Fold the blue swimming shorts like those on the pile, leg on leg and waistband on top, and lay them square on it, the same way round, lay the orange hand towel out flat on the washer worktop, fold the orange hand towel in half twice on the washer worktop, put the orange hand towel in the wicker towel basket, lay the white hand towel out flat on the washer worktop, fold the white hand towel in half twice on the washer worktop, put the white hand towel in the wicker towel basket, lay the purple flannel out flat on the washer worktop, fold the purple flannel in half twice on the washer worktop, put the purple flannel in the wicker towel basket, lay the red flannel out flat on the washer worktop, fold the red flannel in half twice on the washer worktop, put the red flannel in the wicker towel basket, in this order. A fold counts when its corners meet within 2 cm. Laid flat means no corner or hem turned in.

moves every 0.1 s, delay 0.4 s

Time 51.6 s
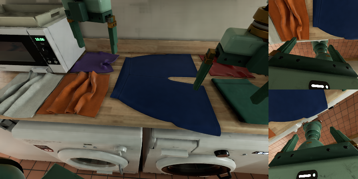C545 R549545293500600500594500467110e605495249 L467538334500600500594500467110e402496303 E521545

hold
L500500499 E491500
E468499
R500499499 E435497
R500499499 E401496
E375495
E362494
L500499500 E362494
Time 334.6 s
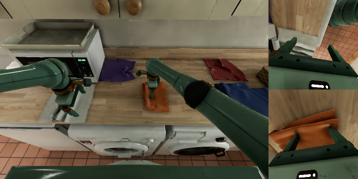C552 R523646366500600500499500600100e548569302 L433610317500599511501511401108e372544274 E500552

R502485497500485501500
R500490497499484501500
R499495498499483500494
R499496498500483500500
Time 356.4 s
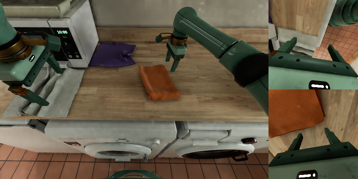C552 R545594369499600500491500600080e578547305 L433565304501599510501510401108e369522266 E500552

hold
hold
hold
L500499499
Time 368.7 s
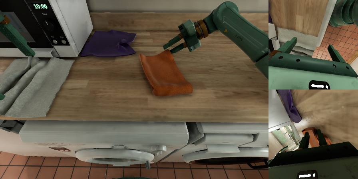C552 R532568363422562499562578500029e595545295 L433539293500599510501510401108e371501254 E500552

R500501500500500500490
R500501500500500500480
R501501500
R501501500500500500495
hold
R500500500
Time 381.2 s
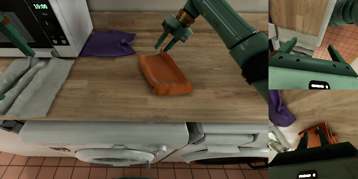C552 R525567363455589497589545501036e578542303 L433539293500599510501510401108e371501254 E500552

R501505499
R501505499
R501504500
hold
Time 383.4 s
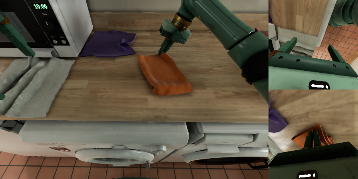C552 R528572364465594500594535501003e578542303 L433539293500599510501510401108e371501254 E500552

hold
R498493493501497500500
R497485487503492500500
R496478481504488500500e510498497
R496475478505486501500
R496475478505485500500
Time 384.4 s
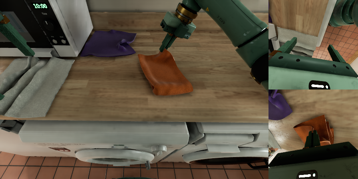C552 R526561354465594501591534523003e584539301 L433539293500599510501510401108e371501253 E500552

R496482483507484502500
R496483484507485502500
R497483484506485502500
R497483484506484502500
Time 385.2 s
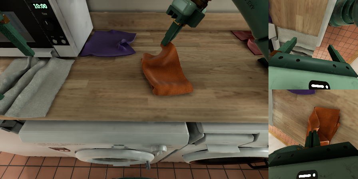C552 R523546339461592502569528566003e589536299 L433539293500599510501510401108e371501253 E500552

R497487487507484501500
R497487488507484502500
R497488488506485502500
R498490488506485502500
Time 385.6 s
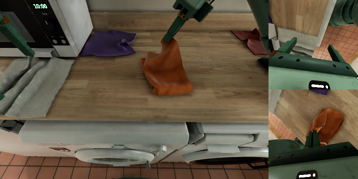C552 R522540333458591503552521583003e590535299 L433539293500599510501510401108e371501253 E500552

R498491489507485502500e503497498
R498492491507484502500
R499493491507485502500
R499495493506487502500e503500499
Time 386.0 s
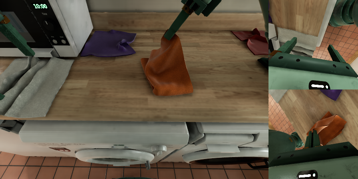C552 R521535328455589502531513594003e590535299 L433539293500599510501510401108e371501253 E500552

R500496495505489501500e503497499
R500497496504491501500e502498499
R500498497503493501500
R500499498
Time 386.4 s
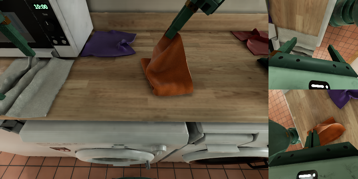C552 R520533325453588501510504599003e591534299 L433539293500599510501510401108e371501254 E500552

hold
hold
hold
hold
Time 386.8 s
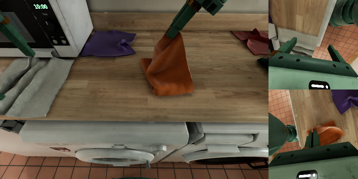C552 R520532324452588500499500600003e591534298 L433539293500599511501511401108e371501254 E500552

R500499499
R500497499e503494498 L500500500
R500495499e504490496
R500494499e505488495 L500500499
R500493499e504488495 Le499497499
R500492500501500500500e503488496 Le499496499
R500490500e502486495 Le499495499
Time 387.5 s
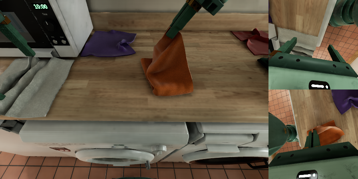C552 R520532324452588500500500600003e592532298 L433539293500599510501510401108e371501254 E500552

R500489499e501485495 Le499495499
R500487499e501484495 Le499493499
R500487499e501483494 Le499493499
R500485499e501481494 L500500500e499492499
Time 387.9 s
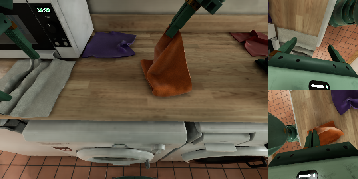C552 R520532326452588500500500600003e594529297 L433543295500599510501510401108e371503255 E500552

R500484499e500481494 Le499492498
R500483499e500480494 Le499491498
R500483499e500479494 Le499490498
R501482499e499479494 Le499490499
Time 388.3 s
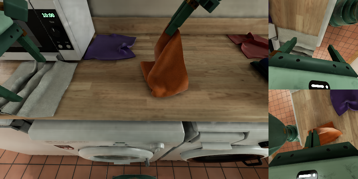C552 R520532328452588500500500600003e594529298 L433547297500599510501510401108e371505257 E500552

R501481499e499478494 Le499489499
R500480500e499476494 Le500488498
R500479500e498476495 Le500490499
R500478500e498476494 Le500490499
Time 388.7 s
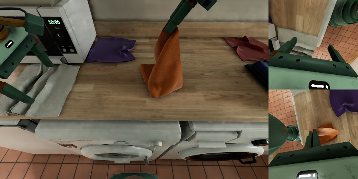C552 R520532331452588500500500600003e594525298 L433555301500599510501510401108e370508260 E500552

R500478499e498475494 Le500488499
R500477499e498475494 L500500499e500487499
R500476499501500500500e498474494 Le500486499
R500477500e498474494 Le501486499
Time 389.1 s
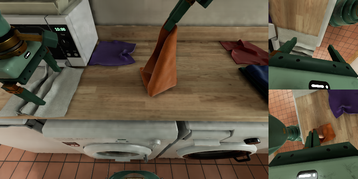C552 R520532334452588500499500600003e593525299 L433563304500599510501510401108e370512263 E500552

R500477500e498474495 Le501486499
R500476499e498475495 Le501489499
R500480499e498479496 Le500491500
R501481500e498479496 Le501489500
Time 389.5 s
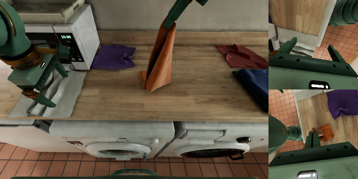C552 R520532338452588500499499600003e592522300 L433574308500599510501510401108e370516266 E500552

R500478500e498476496 Le501487500
R500478499e497477496 Le501488500
R500478499e498477496 Le501488500
R500477500e498475496 Le502487501
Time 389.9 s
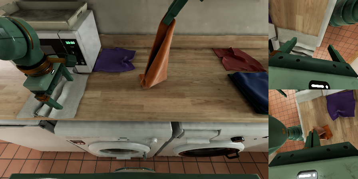C552 R520531341452588500499500600003e591521301 L433582311500599510501510401108e371519269 E500552

R500477500e498475497 Le502486501
R501477499e498476497 Le502486501
R501479499e498478498 Le502488502
R500481500e498480498 Le502490501
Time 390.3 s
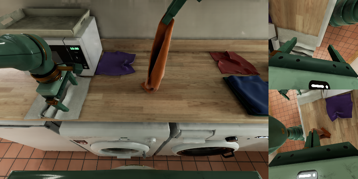C552 R520531344452588500499499600003e590520302 L433592313500599510501510401108e371523272 E500552

R500481500e498479498 Le502490501
R500482499e499481498 L500499500e502490501
R500482499e499481498 Le503489502
R500482499e499481498 Le502490501
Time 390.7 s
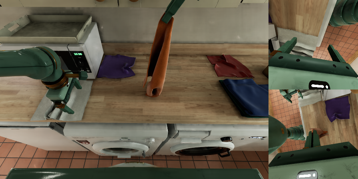C552 R520531346452588500499500600003e589520303 L433601315500599510501510401108e372527275 E500552

R500482500e498481498 Le503491501
R500483500e498482499 Le502491501
R500484499e499483499 Le502492501
R500484499500500500500e499483499 Le503491501
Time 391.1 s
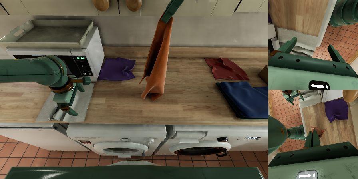C552 R520531347452588500499500600003e589520303 L433608317500599510501510401108e373530277 E500552

R500485499e500482499 L501498499e503489502
R500486499e500484499 Le503490502
R501488500e500487499 Le502492501
R501488500e499488499 L500499500e502494500
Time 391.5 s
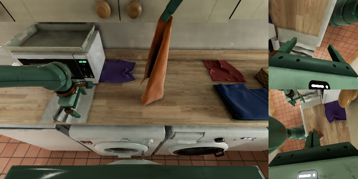C552 R520532349452588500499500600003e589519304 L433616318500599510501510401108e375534279 E500552

R500489499e499489499 Le502495500
R500491499e499490500
R500492499e499492500 Le501496501
R500493499e499493500 Le501496500
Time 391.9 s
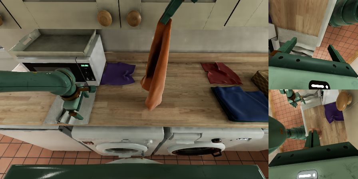C552 R520533350452588500500500600003e589520304 L433623318500599510501510401108e376538280 E500552

R500494500e499495500
R500496500e500496500
R500498499
hold
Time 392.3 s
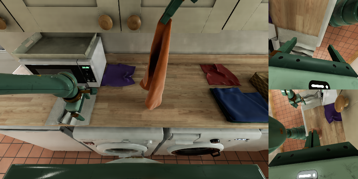C552 R520533350452588500500500600003e589520304 L433626319500599511500511401108e377539281 E500552

hold
hold
hold
hold
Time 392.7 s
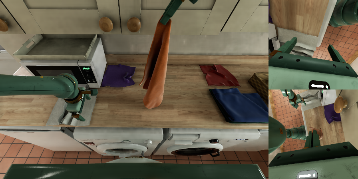C552 R520534350452588500500500600003e589521304 L433628319500599511500511401108e377541281 E500552

E500493
E500481
E500473
E500478
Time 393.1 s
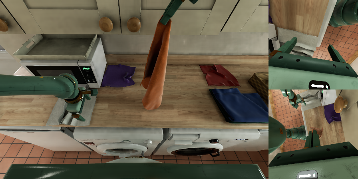C552 R520534350452588500500500600003e589521304 L433628319500599511500511401108e377541281 E500552

hold
hold
hold
hold
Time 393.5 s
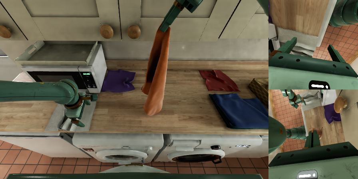C547 R520535349452588500500500600003e589522303 L433630318500599511500511401108e377542280 E500547

hold
hold
hold
hold
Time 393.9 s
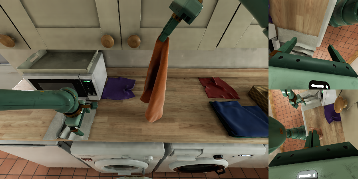C546 R520536348452588500500500600003e589523303 L433630317500599511500511401108e377543280 E500546

hold
hold
hold
hold
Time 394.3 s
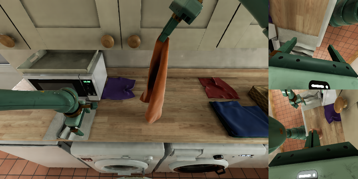C546 R520536348452588500500500600003e589523303 L433630317500599511500511401108e377543280 E500546

hold
hold
hold
hold
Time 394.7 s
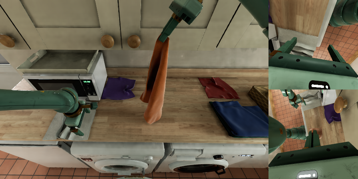C546 R520536348452588500500500600003e589523303 L433630317500599511500511401108e377543280 E500546

hold
hold
hold
hold
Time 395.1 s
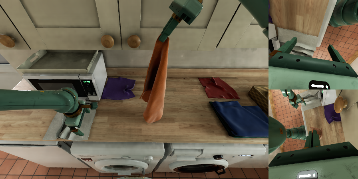C546 R520536348452588500500500600003e589523303 L433630317500599511500511401108e377543280 E500546

hold
hold
hold
hold
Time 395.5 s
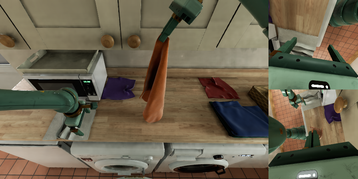C546 R520536348452588500500500600003e589523303 L433630317500599511500511401108e377543280 E500546

hold
hold
hold
hold
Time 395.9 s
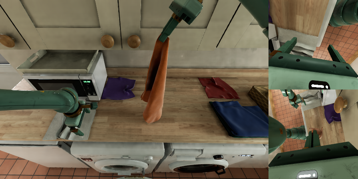C546 R520536348452588500500500600003e589523303 L433630317500599511500511401108e377543280 E500546

hold
hold
hold
hold
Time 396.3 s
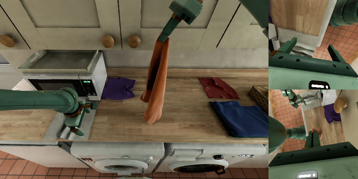C546 R520536348452588500500500600003e589523303 L433630317500599511500511401108e377543280 E500546

hold
hold
hold
hold
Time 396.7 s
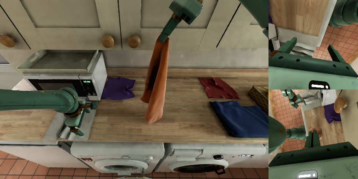C546 R520536348452588500500500600003e589523303 L433630317500599511500511401108e377543280 E500546

hold
hold
hold
hold
hold
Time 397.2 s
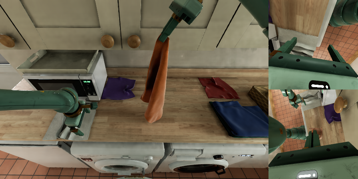C546 R520536348452588500500500600003e589523303 L433630317500599511500511401108e377543280 E500546

hold
hold
hold
hold
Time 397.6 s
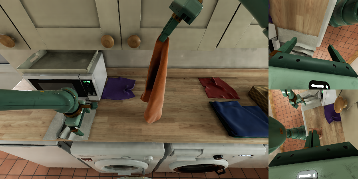C546 R520536348452588500500500600003e589523303 L433630317500599511500511401108e377543280 E500546

hold
hold
hold
hold
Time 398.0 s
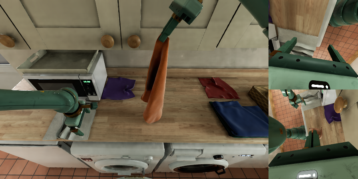C546 R520536348452588500500500600003e589523303 L433630317500599511500511401108e377543280 E500546

hold
hold
hold
hold
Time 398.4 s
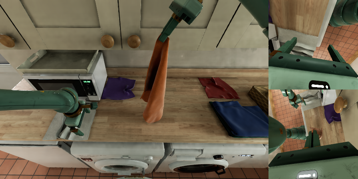C546 R520536348452588500500500600003e589523303 L433630317500599511500511401108e377543280 E500546

L504496501502497497500
L509492502505494495492
L513489502507492493500
L515488503508491491494
L517487504508490490500
L518487504509490490494
